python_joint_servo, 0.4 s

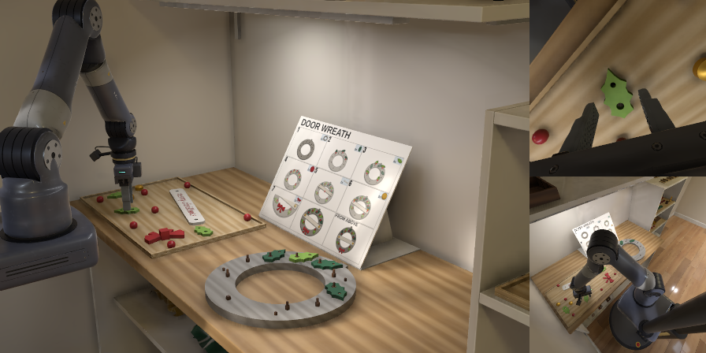R joints -42 49 97 0 34 70, 371 278 835, 0 -1 -100, 46 89 -1, 53. Torso joints 538. Base. Camera -245 -1414 1460, 51 80 -30, 84 -54 -3
arm.servo_j([-0.731, 0.855, 1.695, -0.004, 0.597, 1.214])
arm.gripper.move(0.053)
torso.move(0.538)
base.move(0.000, 0.000, 0.000)

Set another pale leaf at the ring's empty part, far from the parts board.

arm.servo_j([-0.729, 0.892, 1.694, -0.004, 0.559, 1.213])
